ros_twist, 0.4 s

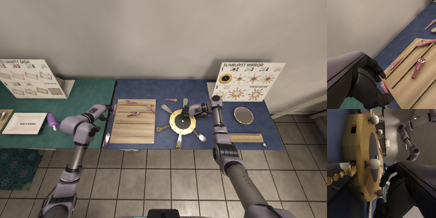R 551 -150 28, 48 62 -62, -64 73 25, 13, tips 15 27 108, 23 66 110, 5 43 74, -11 40 66, -27 38 59. L 472 351 135, 14 -3 -99, -96 26 -14, 34, tips 15 -22 125, 23 -72 125, 5 -71 125, -11 -40 66, -27 -38 59. Base. Head 0 66. Camera 220 0 786, 41 0 -91, 0 -100 0

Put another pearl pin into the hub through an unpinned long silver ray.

right_twist: {linear: {x: -0.001, y: 0.000, z: 0.079}, angular: {x: 0.00, y: 0.00, z: 0.00}}
right_gripper: {position: 0.013}
right_thumb: {thumb_x: 0.000, thumb_y: 0.000, thumb_z: 0.000}
right_index: {index_x: 0.000, index_y: 0.000, index_z: 0.000}
right_middle: {middle_x: 0.000, middle_y: 0.000, middle_z: 0.000}
right_ring: {ring_x: 0.000, ring_y: 0.000, ring_z: 0.000}
right_little: {little_x: 0.000, little_y: 0.000, little_z: 0.000}
left_twist: {linear: {x: 0.000, y: 0.000, z: 0.000}, angular: {x: 0.00, y: 0.00, z: 0.00}}
left_gripper: {position: 0.035}
left_thumb: {thumb_x: 0.000, thumb_y: 0.000, thumb_z: 0.000}
left_index: {index_x: 0.000, index_y: 0.000, index_z: 0.000}
left_middle: {middle_x: 0.000, middle_y: 0.000, middle_z: 0.000}
left_ring: {ring_x: 0.000, ring_y: 0.000, ring_z: 0.000}
left_little: {little_x: 0.000, little_y: 0.000, little_z: 0.000}
cmd_vel: {linear: {x: 0.000, y: 0.000}, angular: {z: 0.000}}
head: {pan: 0.00, tilt: 0.00}
